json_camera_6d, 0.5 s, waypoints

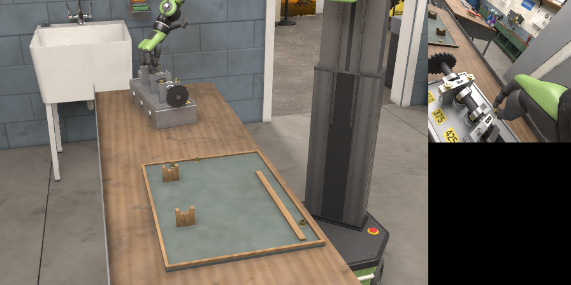R -222 -264 1828, 1 91 42, -73 29 -61, 0, tips 6 40 125, 24 54 126, 7 44 70, -11 42 62. Base. Camera 1562, -1 -90 -43
{"arm": {"position": [-0.222, -0.264, 1.828], "rotation": [0.682, 0.302, -0.667, -0.732, 0.294, -0.615], "gripper": 0.000, "thumb": [0.006, 0.040, 0.125], "index": [0.024, 0.054, 0.126], "middle": [0.007, 0.044, 0.070], "ring": [-0.011, 0.042, 0.062]}, "base": [0.000, 0.000, 0.000]}

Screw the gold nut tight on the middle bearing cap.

{"arm": {"position": [-0.223, -0.265, 1.828], "rotation": [0.682, 0.301, -0.667, -0.732, 0.294, -0.615], "gripper": 0.001, "thumb": [0.017, 0.045, 0.122], "index": [0.018, 0.050, 0.123], "middle": [0.007, 0.044, 0.070], "ring": [-0.011, 0.042, 0.062]}, "base": [-0.001, 0.000, 0.001]}
